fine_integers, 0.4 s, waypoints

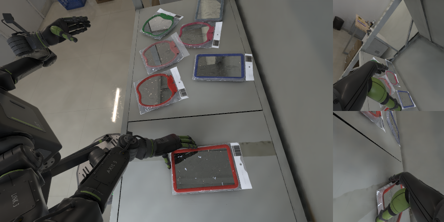R 390 -477 13, 1 -53 -85, 100 -5 4, 96, tips 15 -13 123, 21 106 124, 4 107 125, -13 107 122, -28 104 102. L 462 75 291, 59 -78 -20, -79 -61 3, 96, tips 15 12 123, 21 -106 124, 4 -106 125, -13 -107 122, -28 -104 102. Camera 344 -623 648, 20 44 -88, 69 -70 -19
38999,-47714,1271,19534,18465,-5183,9600,1501,-1270,12285,2110,10597,12412,418,10656,12525,-1253,10671,12162,-2814,10438,10222,46233,7486,29054,18637,-8969,14976,9600,1502,1195,12310,2111,-10563,12425,399,-10616,12531,-1257,-10692,12153,-2815,-10436,10223

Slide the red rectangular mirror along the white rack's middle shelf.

37971,-54963,1294,19455,18361,-5263,9600,1492,-1200,12307,2112,10562,12425,393,10631,12533,-1256,10666,12164,-2816,10434,10224,46206,7447,29064,18634,-8961,14985,9600,1501,1195,12310,2111,-10563,12425,398,-10616,12531,-1257,-10692,12153,-2815,-10436,10223
